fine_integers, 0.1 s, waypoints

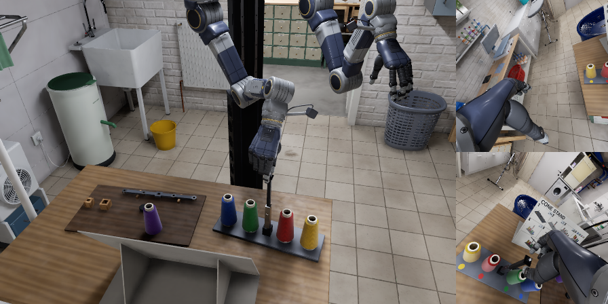R 599 -155 1127, 1 -1 -100, 79 -62 1, 18, tips 15 24 124, 15 70 126, 7 43 73, -10 41 66, -21 39 59. L 514 234 1295, 0 0 -100, -100 0 0, 96, tips 15 12 123, 21 -106 124, 4 -106 125, -13 -107 122, -28 -104 102. Base. Camera 1337 -452 1756, -80 19 -57, 26 96 -4
59909,-15464,112715,28141,13720,84,1794,1542,2366,12431,1544,7007,12588,670,4313,7304,-1019,4057,6581,-2103,3867,5898,51413,23385,129520,22198,-22197,-14,9600,1503,1198,12309,2112,-10565,12424,401,-10619,12530,-1256,-10691,12154,-2816,-10436,10223,0,0,0

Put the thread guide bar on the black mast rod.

59947,-15431,114953,28163,13877,31,1705,1556,2375,12433,1541,6994,12584,569,4319,7403,-1030,4028,6576,-2057,3876,5940,51418,23345,129529,22205,-22202,-11,9600,1501,1198,12309,2112,-10565,12424,401,-10619,12530,-1257,-10691,12154,-2817,-10436,10223,41,17,8
